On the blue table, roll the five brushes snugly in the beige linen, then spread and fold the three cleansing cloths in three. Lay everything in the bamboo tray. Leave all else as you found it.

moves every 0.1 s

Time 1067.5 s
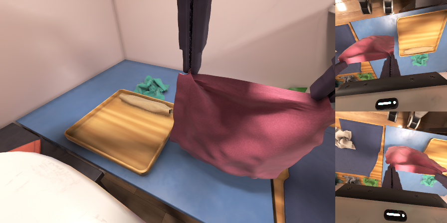C542 R554529288511597523409500542003e598488224 L512529308511597523409500542003e432479302 E532542

hold
hold
hold
hold
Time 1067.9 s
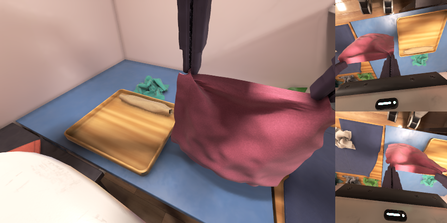C542 R554529288511597523409500542003e598488224 L512529308511597523409500542003e432479302 E532542

hold
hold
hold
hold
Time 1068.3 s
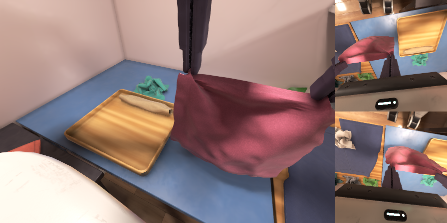C542 R554529288511597523409500542003e598488224 L512529308511597523409500542003e432479302 E532542

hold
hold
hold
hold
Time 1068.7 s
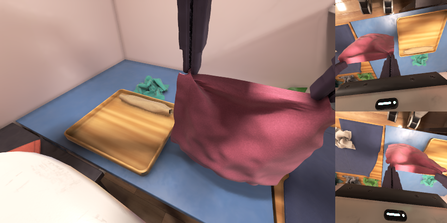C542 R554529288511597523409500542003e598488224 L512529308511597523409500542003e432479302 E532542

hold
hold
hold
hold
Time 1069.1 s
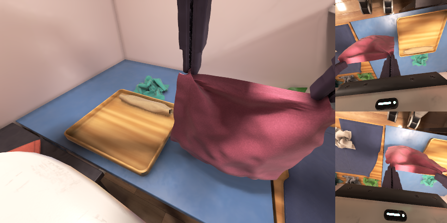C542 R554529288511597523409500542003e598488224 L512529308511597523409500542003e432479302 E532542

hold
R503501506 L502500506
R506501513501500500500 L506501513501500500500
R510503521501500499500 L510503521
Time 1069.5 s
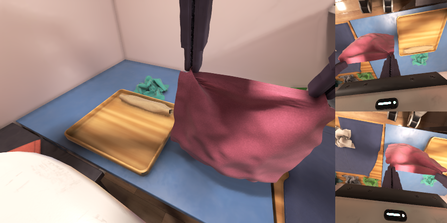C542 R555530291511597524409500542003e598489226 L513529311511596524409500542003e433480303 E532542

R513503527502500499500 L512503526502500499500
R514503531503500499500 L514504532503500498500
R516504533503500498500 L516504534503500498500e510504507
R516504534503500498500 L516503534503500499500e512503506
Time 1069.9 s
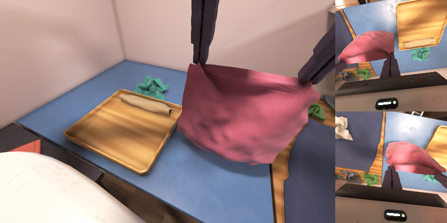C542 R561531304512596526409500542003e597492231 L519531324513596526409500542003e437482307 E532542

R516504534503500499500 L516503534503500499500e513504507
R516505534503500499500 L516505534503500498500e513506507
R516506534503500498500 L515507534503500499500e513507507
R516509533503500498500 L515510533503500499500e513507508
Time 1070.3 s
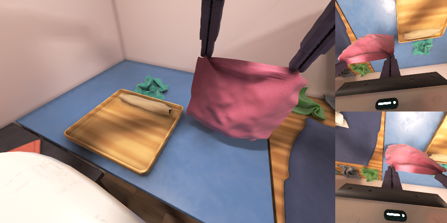C542 R568533319514595529409500542003e594495238 L526533339514595530409500542003e444484310 E532542

R515513531503500499500 L515513532503500499500
R513517528503500499500 L513516528503500499500
R511519524503500498500 L511519523503500498500
R506522514503500498500e504508502 L506522514503500498500
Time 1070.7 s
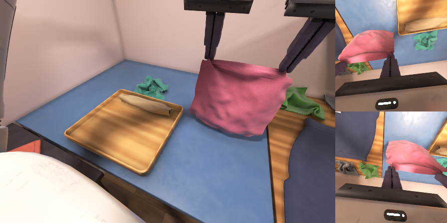C542 R574541332515593533409500542003e592500244 L532540351515593533409500542003e449489314 E532542

R501525503503500499500e511506495 L501526503503500499500
R497527492503500499500 L496527492503500499500
R493528484 L493528484
R490527479501500500500 L490527479e486501500
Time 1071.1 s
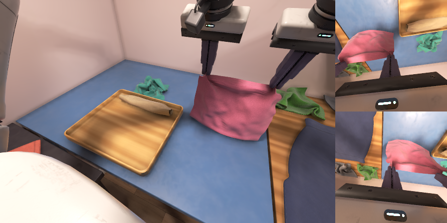C542 R573553330517591537409500542003e598503241 L531553349517591537409500542003e445491316 E532542

R489526476500500500500 L489526477500500500500e487499498
R489525475 L488524475
R488525475 L488524475
R489524475 L488524475
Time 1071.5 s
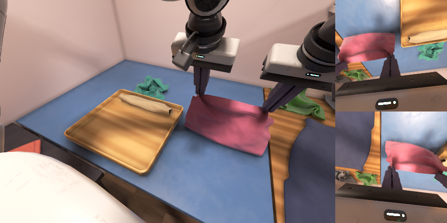C542 R567564319517591537409500542003e604505236 L526564338517591537409500542003e440491316 E532542

R489523475e507502492 L489524476
R490522477 L489523477499500500500
R491521479498500501500 L489521479498500501500e498499500
R491520480 L491519481498500501500
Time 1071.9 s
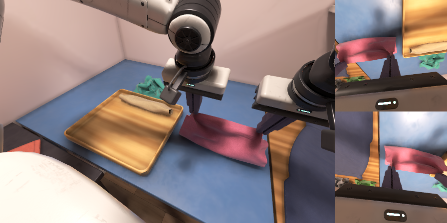C542 R563574308517592536409500542003e607507233 L521574328517592536409500542003e438492316 E532542

R491519481498500501500 L491518481498500501500
R492518482498500501500 L491519481498500501500
R492518482498500500500 L491518482498500501500
R492518482498500500500 L491518482498500501500
